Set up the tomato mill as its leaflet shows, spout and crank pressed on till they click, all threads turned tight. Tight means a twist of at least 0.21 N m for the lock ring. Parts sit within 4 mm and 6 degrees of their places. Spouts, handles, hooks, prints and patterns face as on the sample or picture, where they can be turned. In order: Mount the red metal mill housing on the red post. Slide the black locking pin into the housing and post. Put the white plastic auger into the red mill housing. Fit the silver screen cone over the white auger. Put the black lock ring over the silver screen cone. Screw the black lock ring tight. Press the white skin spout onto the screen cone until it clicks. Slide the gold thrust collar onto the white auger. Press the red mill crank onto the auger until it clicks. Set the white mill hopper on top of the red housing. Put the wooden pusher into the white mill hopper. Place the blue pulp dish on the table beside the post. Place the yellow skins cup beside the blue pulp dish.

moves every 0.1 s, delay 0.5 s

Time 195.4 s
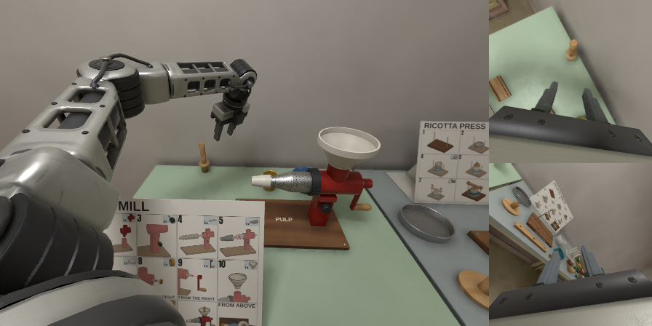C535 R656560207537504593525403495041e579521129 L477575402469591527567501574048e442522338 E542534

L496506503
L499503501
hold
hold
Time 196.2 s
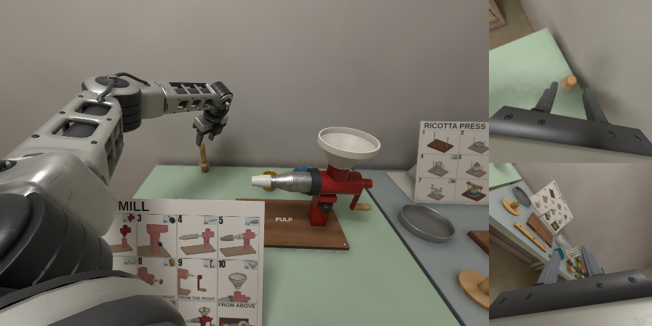C535 R656560207537504593525403495041e579521129 L460588415463587533566500575048e440529338 E542534

L492520508
L493518507500500500500
L493514506
L496508503
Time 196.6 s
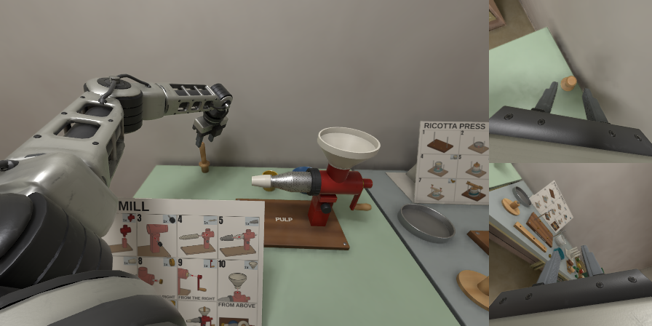C535 R656560207537504593525403495041e579521129 L459590416463587533566500575048e440529338 E542534

hold
hold
hold
L500500500500500500460
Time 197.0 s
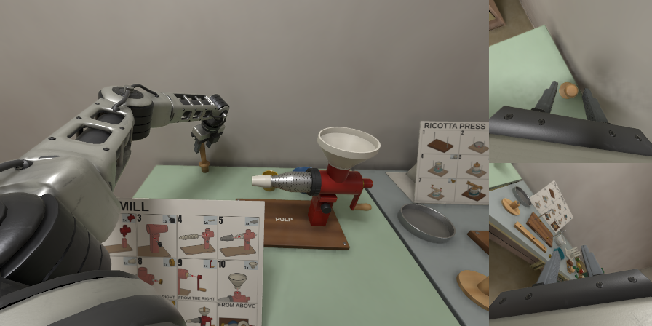C535 R656560207537504593525403495041e579521129 L455598419462587533566500575048e443533339 E542534

L500500500500500500460
L500500500500500500461
hold
hold
hold
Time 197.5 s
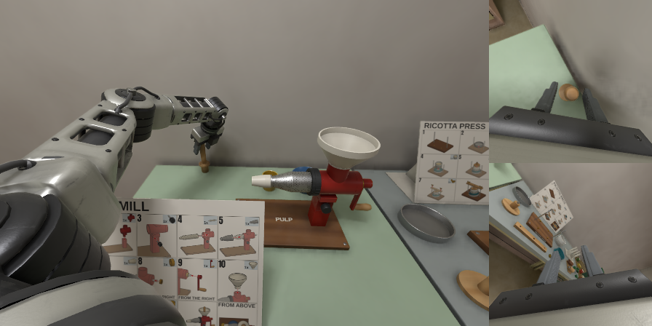C535 R656560207537504593525403495041e579521129 L455599419462587533566500575048e444534339 E542534

L502490499500501500500
L506479497500503500500
L516470492500509500500
L525466487500515500500
L531464484500517500500
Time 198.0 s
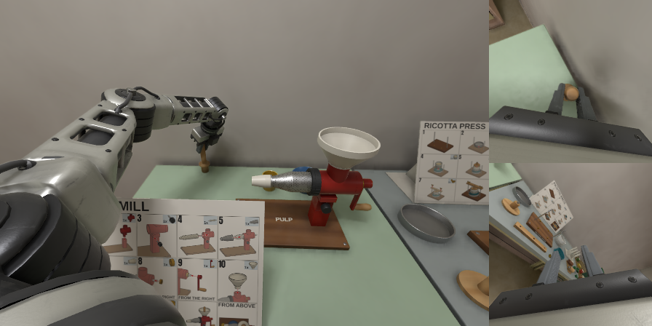C535 R656560207537504593525403495041e579521129 L455599419462587533566500575022e444534339 E542534

L534465482500517500500e491485496
L536466481500516500500e496485497
L536467480499515500500e500487498
L536467480499514500500e502488498
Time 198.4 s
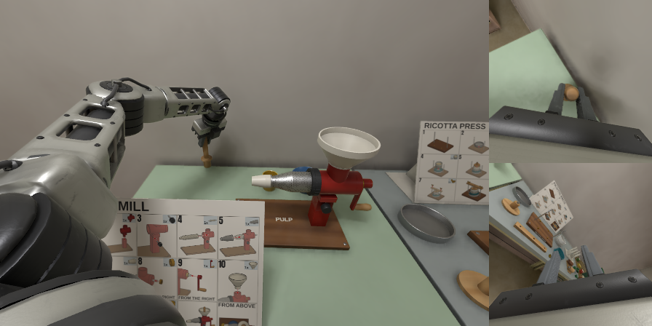C535 R656560207537504593525403495041e579521129 L460590417466587537573500568022e440530338 E542534

L536466480500514500500e505487499
L536466479500514500500e506487499
L536467479500515500500e508486499
L536467479500515500500
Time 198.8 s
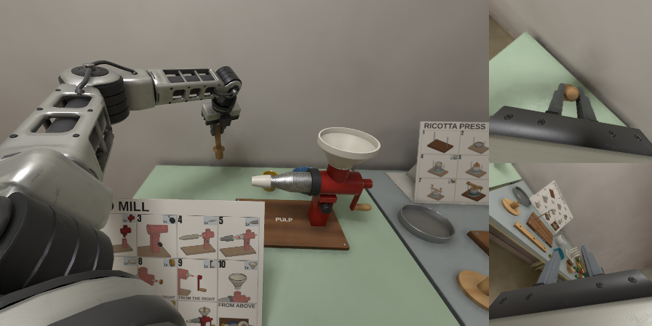C535 R656560207537504593525403495041e579521129 L475574409476586544588500548022e435524336 E542534

L536467478500514500500
L535467478500514500500
L536467478500515499500
L536468476500516499500
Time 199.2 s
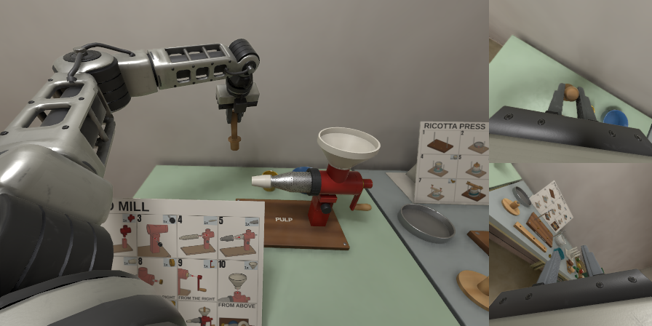C535 R656561207537504593525403495041e579521129 L491559400486587548596500527022e437519335 E542534

L537469475500516500500
L537471475500516500500
L538473474500517500500
L539476472500518500500e521485495
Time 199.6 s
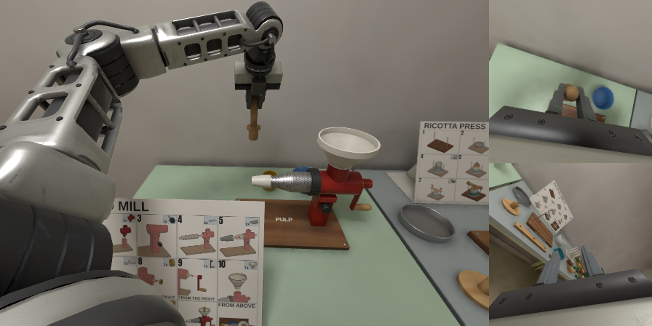C535 R656560207537504593525403495041e579521129 L507545391497586550600500505022e443512335 E542534

L540479470500518500500e522485494
L540482468500518500500
L540487467500519500500
L538492469500519499500
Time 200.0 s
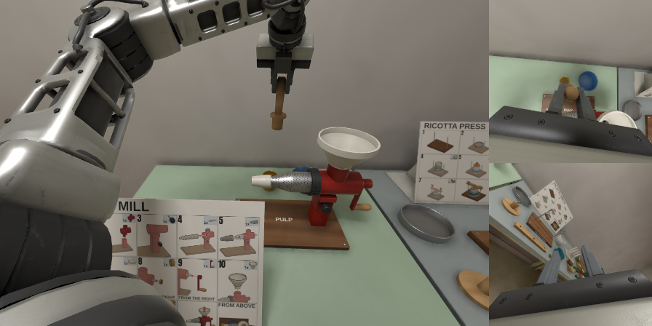C535 R656560207537504593525403495041e579521129 L524531380510586549598500480022e450506334 E542534

L535495472500518499500
L528498476500517500500
L521501481500514500500
L513505488499508500500
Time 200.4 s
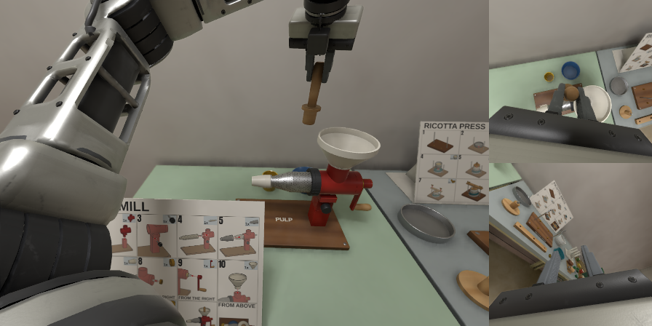C535 R656560207537504593525403495041e579521129 L541522366523587544588500453022e460500332 E542534

L507507494500503500500
L503505498500501500500
L501503499
hold
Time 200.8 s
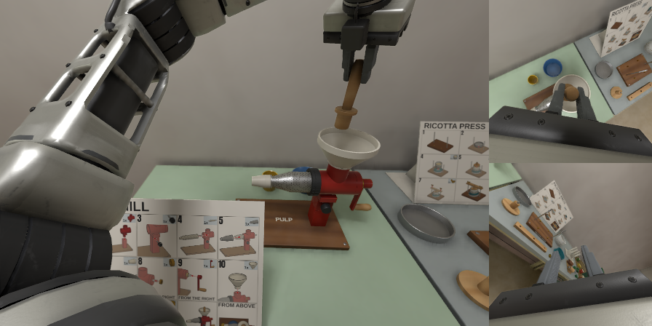C535 R656561207537504593525403495041e579521129 L556521355534586537573500432022e469499331 E542534

hold
hold
L500507500
L500514500
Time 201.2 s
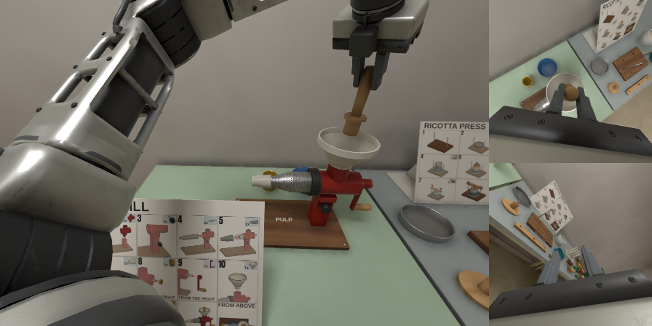C535 R656560207537504593525403495041e579521129 L559523352536587535569500428022e471500331 E542534

L500520501
L500523500
L500526500e494507504
L500526500
L499525500
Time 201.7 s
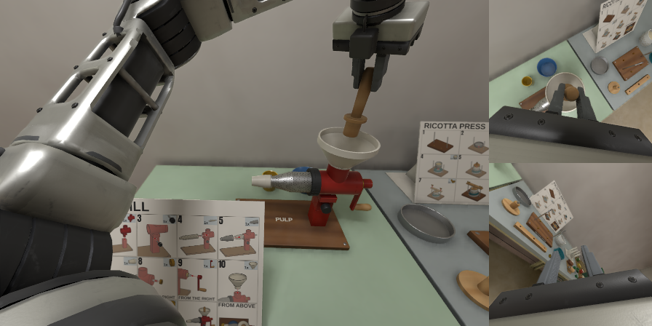C535 R656560207537504593525403495041e579521129 L559524352536587535569500428022e471500331 E542534

L500525500
L500522500
L500519500
L500514499
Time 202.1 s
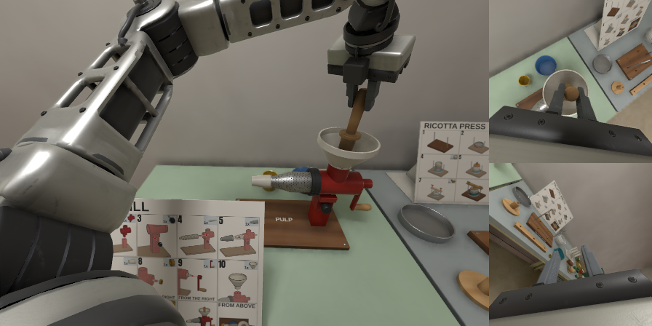C535 R656560207537504593525403495041e579521129 L559534352536587535569500428022e469504333 E542534

L500510500
L500507500
L499505500
hold
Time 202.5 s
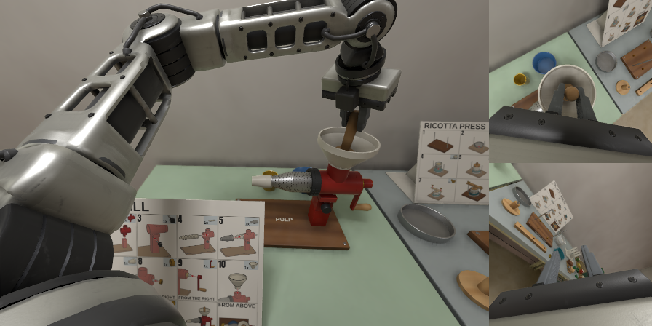C535 R656560207537504593525403495041e579521129 L559545352536587535569500428022e468508335 E542534

L500502500
hold
hold
L500502500499500500515
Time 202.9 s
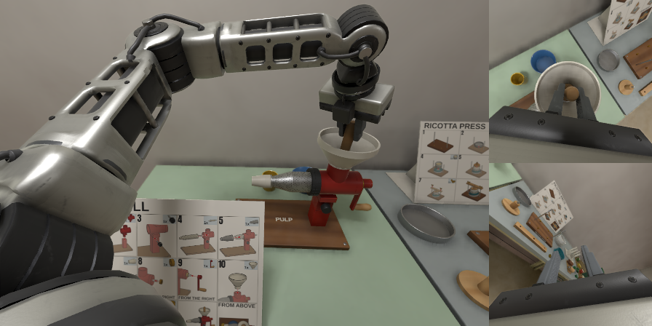C535 R656560207537504593525403495041e579521129 L559550352536587535569500428022e467510336 E542534

hold
hold
hold
L498494498
L494486495
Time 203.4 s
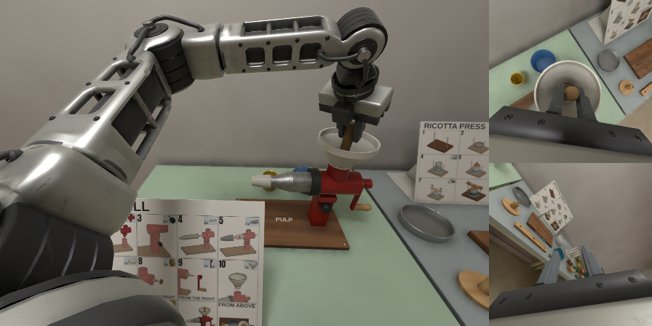C535 R656560207537504593525403495041e579521129 L559551352536587535569500428022e467510336 E542534

L491479492
L490476491
L490478492
L490482497
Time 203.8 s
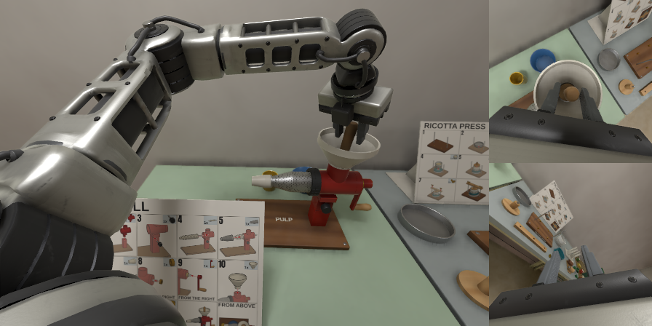C535 R656560207537504593525403495041e579521129 L559551352536587534569500428037e467510336 E542534

L488489507
L484498520
L482503529
L482505532e483507502
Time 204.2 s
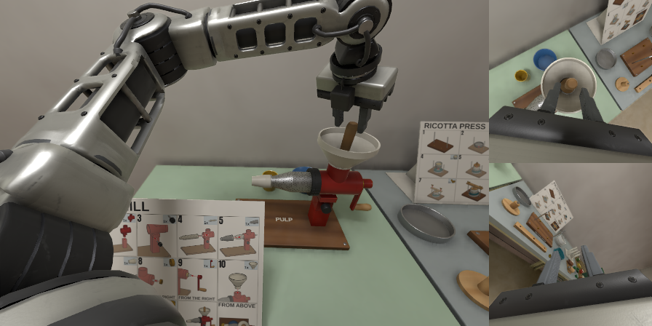C535 R656560207537504593525403495041e579521129 L555542349536587534569499428037e464507335 E542534

L484506529498498499489e486507502
L488506523494493497500e491506502
L491510517489486495500
L493513515485481494500
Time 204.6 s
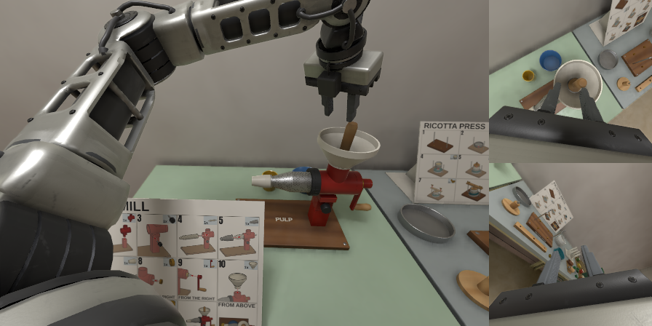C535 R656560207537504593525403495041e579521129 L549538354536587534569499428037e459507335 E542534

L494516514483479493500
L496519512482478492500
L498523510481477492500
L499525509481477492500
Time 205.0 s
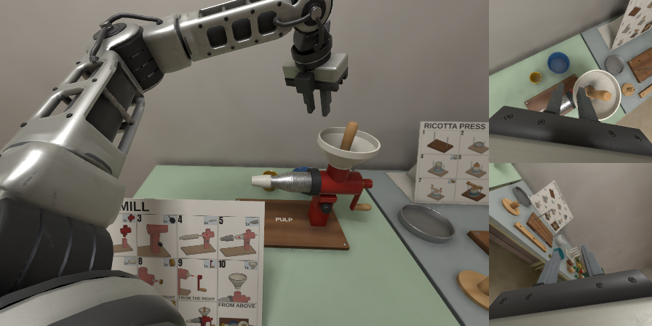C535 R656560207537504593525403495041e579521129 L542541365537588531574492434026e453510336 E542534

L501527508481477492500
L502529507482477492500
L503531506482477492500
L503532506481478491500
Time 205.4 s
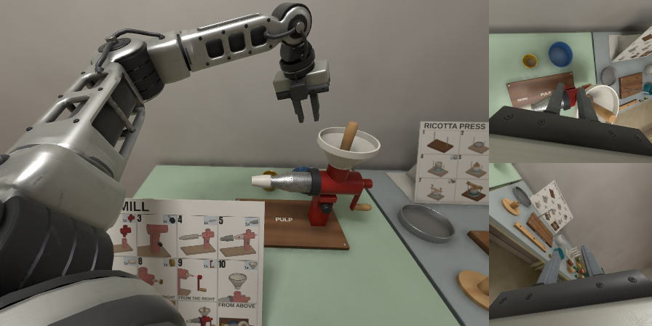C535 R656560207537504593525403495041e579521129 L540549371539590519589469466026e452515338 E542534

L504533506481478491500
L505534505482477492500e497514501
L505534505482477492500
L505534505482477492500
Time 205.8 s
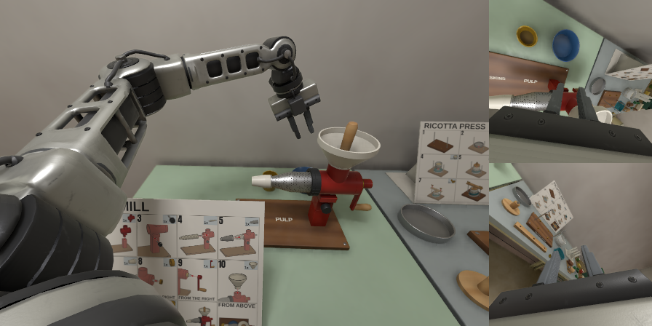C535 R656560207537504593525403495041e579521129 L540561374545589508588454509026e451521339 E542534

L506536505481478492500
L507535505481478492500
L507533505482478492500
L507531504484479492500
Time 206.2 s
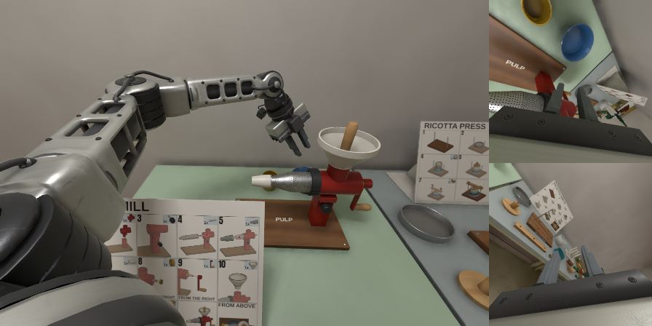C535 R656560207537504593525403495041e579521129 L542576377555583501571452552026e450529340 E542534

L507529504487483494500
L508526503490488496500
L509523502494493497500
L510520501498497499500
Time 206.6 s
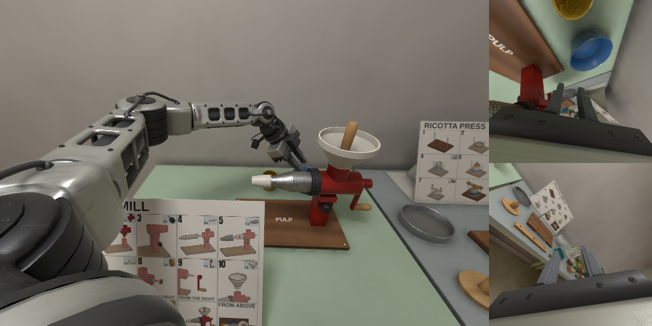C535 R656560207537504593525403495041e579521129 L545592379566575499542465584026e450537340 E542534

L509513501
L506506501
L502503500
hold
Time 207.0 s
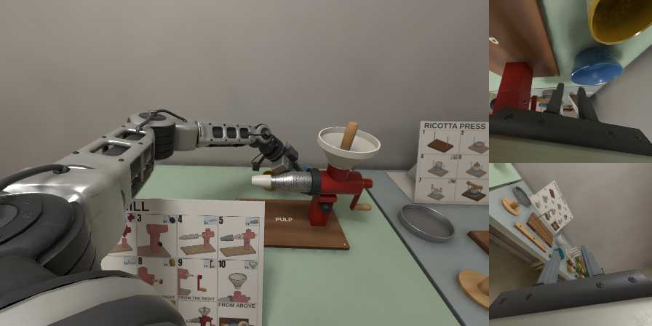C535 R656560207537504593525403495041e579521129 L548604381572570501518480596026e452545340 E542534

L500500500
hold
hold
Le500495500
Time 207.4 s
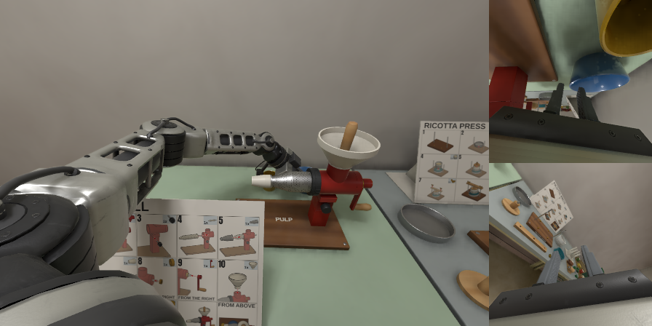C535 R656560207537504593525403495041e579521129 L552609381572569502517480597026e456549340 E542534

Le503490502
Le504488502
Le505488502
Le503490501
Le503492501
hold
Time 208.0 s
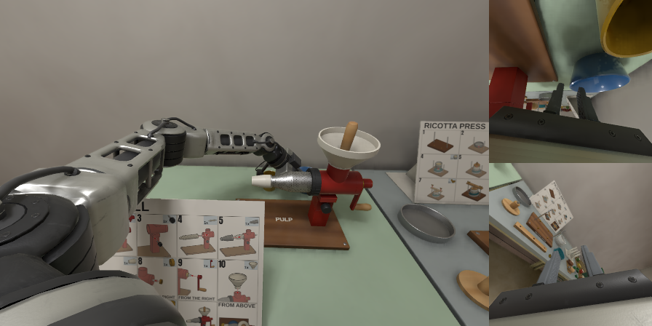C535 R656560207537504593525403495041e579521129 L552609381572569502517480597026e457549340 E542534

hold
L504504500
L508508499
L511511499
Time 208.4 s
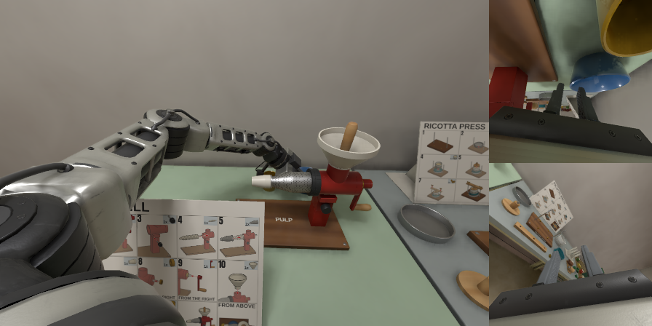C535 R656561207537504593525403494041e579521129 L552609381572569502517480597026e458544340 E542534

L511511500
L510510500
L507508500
L504504500
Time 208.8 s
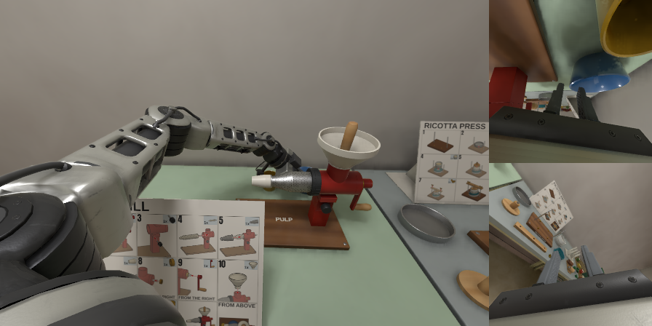C535 R656560207537504593525403495041e579521129 L552610381572569502517480597026e460543341 E542534

hold
hold
L500500500500500500497
hold
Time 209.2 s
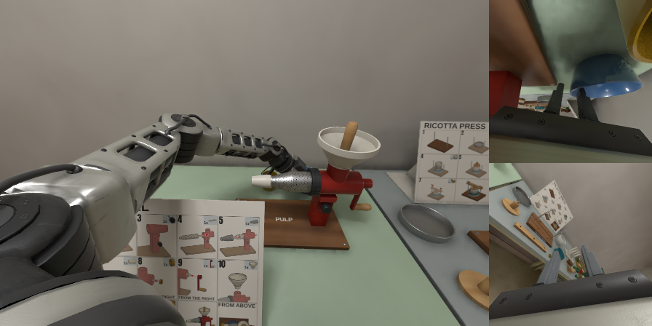C535 R656560207537504593525403495041e579521129 L557614381572569502517480597026e465547340 E542534

L500500500500500500497
hold
L500500500500500500497
hold
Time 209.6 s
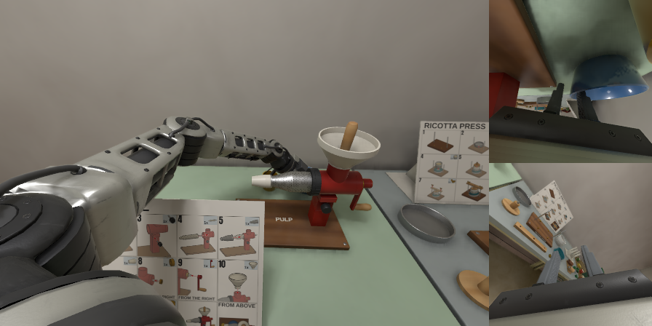C535 R656560207537504593525403495041e579521129 L558615381572569502517480597026e467548340 E542534

L500500500500500500497
hold
L499500500500500500497
hold
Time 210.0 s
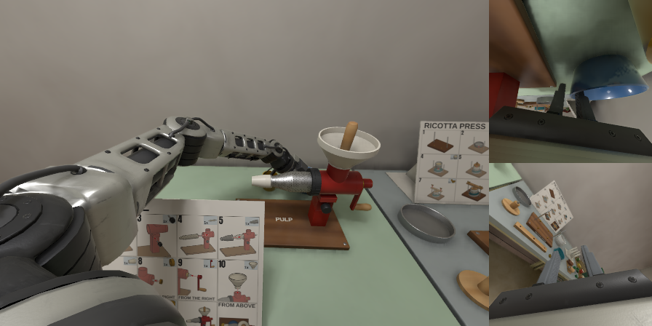C535 R656560207537504593525403495041e579521129 L558615381572569502517480596020e467548340 E542534

L500500500500500500497
hold
L501500500500500500497
L500500500
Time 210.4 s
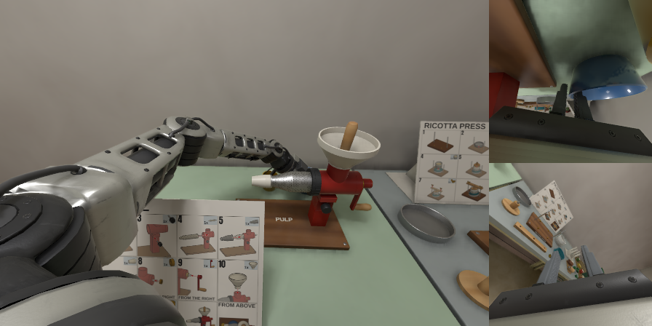C535 R656560207537504593525403495041e579521129 L558615381572569502517480596014e467548340 E542534

hold
hold
L500489500
L499476499500502500500
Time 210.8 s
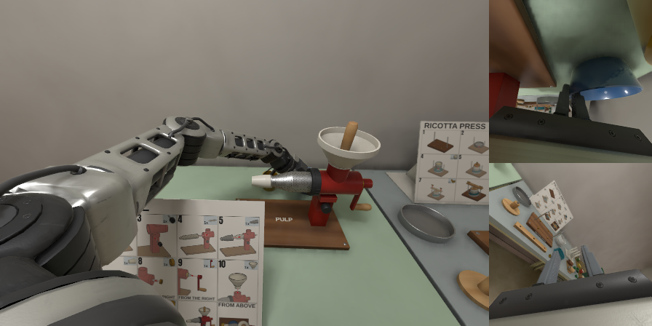C535 R656560207537504593525403495041e579521129 L558615381572569502517480597007e466548340 E542534

L495462495500510499500
L489456489500518500500
L481455485500524500500
L473460484501528499500e490486502
L463472488501530499500e493490500
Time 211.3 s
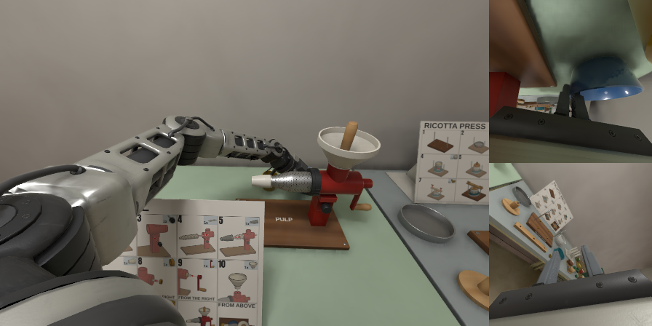C535 R656560207537504593525403495041e579521129 L558614381572570501517481597006e466547340 E542534

L455485493500530499500
L451499495500529500500
L450511493500528500500
L457518483500526499500
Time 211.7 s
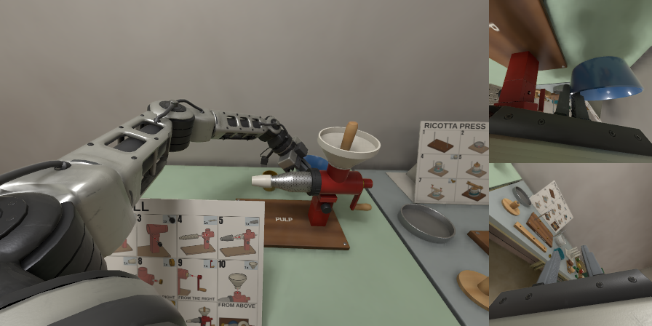C535 R656560207537504593525403495041e579521129 L553597377570570484540481590006e461539341 E542534

L466521472500524499500
L475522462500520500500
L483522457500516500500
L490520460500511500500
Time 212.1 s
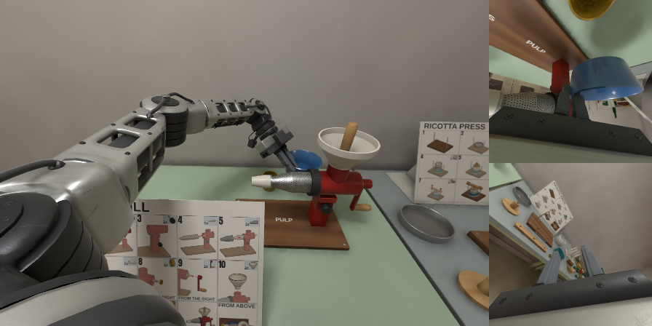C535 R656561207537504593525403495041e579521129 L534590372556570456574481564006e460538341 E542534

L495516467500506500500e486499499
L498514478500503500500
L499512488
L499508495
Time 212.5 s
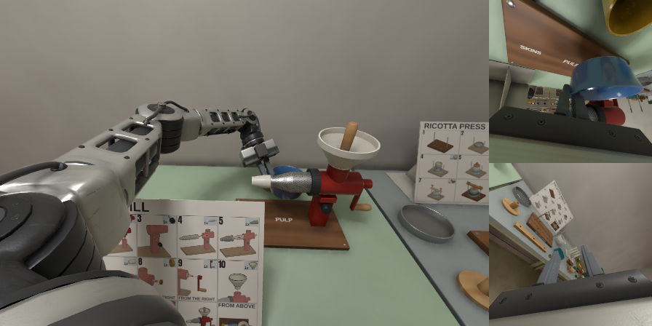C535 R656561207537504593525403495041e579521129 L519599361538569438592480534006e455541340 E542534

L500503498
hold
hold
hold
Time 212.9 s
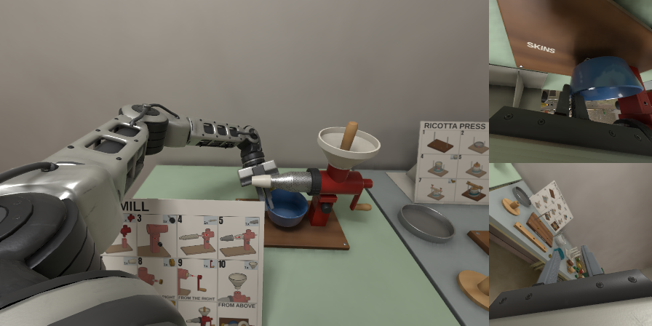C535 R656560207537504593525403495041e579521129 L516606346530570435595481523006e448542340 E542534

L500502503500500499500
L500504505
L500505503
L500505502
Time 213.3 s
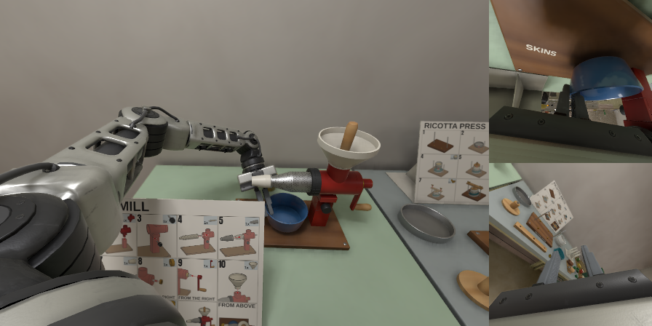C535 R656560207537504593525403495041e579521129 L516609345530570435595481523006e448543339 E542534

L500504501
L500503500
hold
hold
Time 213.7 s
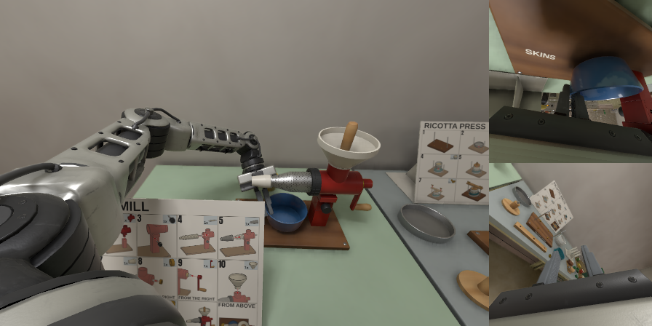C535 R656560207537504593525403495041e579521129 L516610346530569435595480523006e449543339 E542534

L500500500500500500514
hold
hold
hold
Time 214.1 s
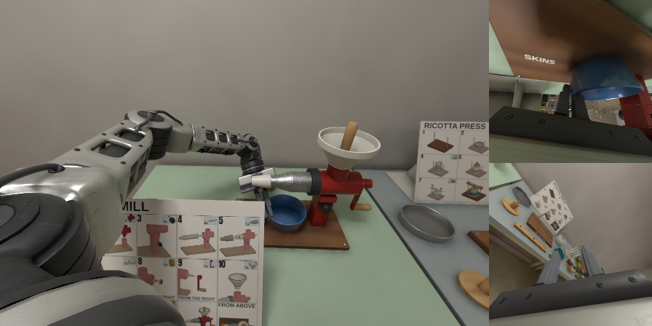C535 R656560207537504593525403495041e579521129 L516612346530569435595480523006e449544340 E542534

L499500501
L497494506
L495487512
L494484516500498500500
L494484517500495501500
L495486518499488503500
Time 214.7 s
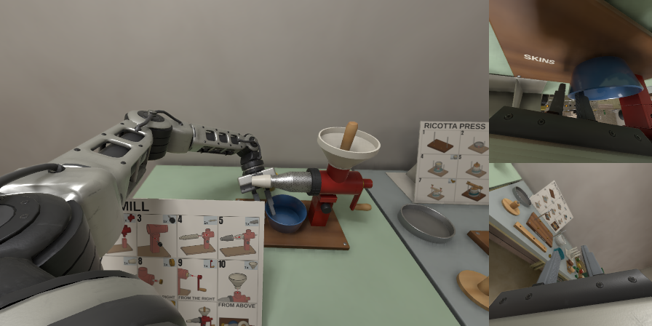C535 R656560207537504593525403495041e579521129 L516612346530569435595480523020e449544340 E542534

L497490520499481504540
L499495523499476504540
L501497525499474505540
L501498527499473506525
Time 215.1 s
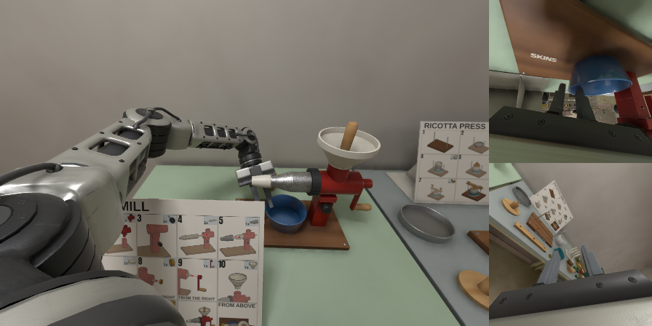C535 R656560207537504593525403495041e579521129 L514607351531569435595480524020e449543340 E542534

L501498529499473505500e489493497
L500499530499472505500e492493499
L500498530499473506500
L499497531499473506500
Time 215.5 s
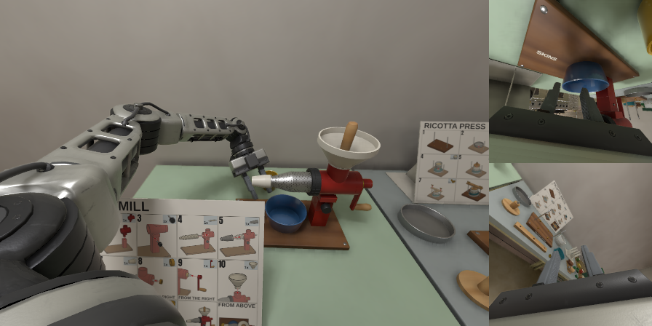C535 R656560207537504593525403495041e579521129 L513603360543570444586485548053e444541339 E542534

L499497531499473505500
L499497529499473505500
L499498526500474505500
L501501520500478505500
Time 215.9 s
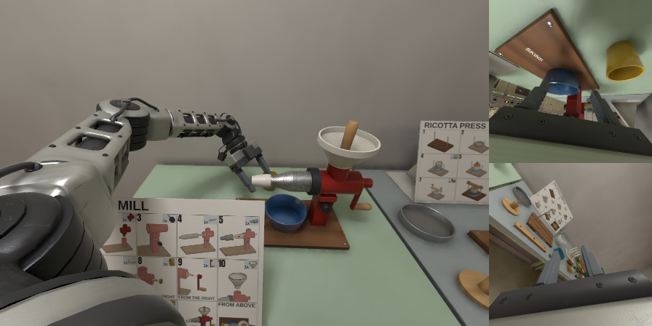C535 R656560207537504593525403495041e579521129 L513602372557574463560493580078e440539338 E542534

L503505513499482504500
L506510507499488502500
L507511503500493501500
L506508502
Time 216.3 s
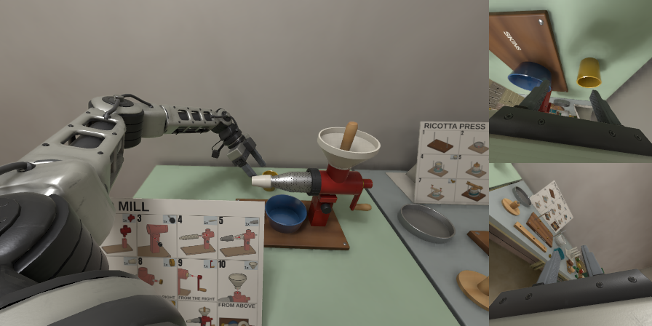C535 R656560207537504593525403495041e579521129 L512601386561578487523499597078e438537337 E542534

L503504500
hold
L500500500
hold
